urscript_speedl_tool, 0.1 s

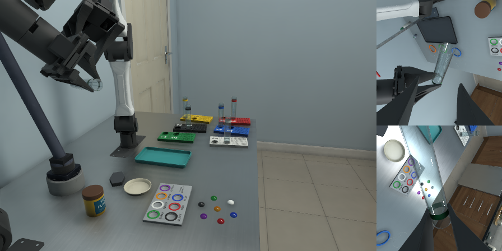R -202 113 533, 58 71 40, 47 -69 54, 24. L -250 71 626, 7 69 -72, 67 50 55, 54. Camera 453, 0 37 93, 100 1 0

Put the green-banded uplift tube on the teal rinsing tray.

speedl(in_tool([0.000, 0.000, 0.000, 0.00, 0.00, 0.00]), a=5) # right
rq_move(188) # right
speedl(in_tool([0.000, 0.000, 0.000, 0.00, 0.00, 0.00]), a=5) # left
rq_move(73) # left
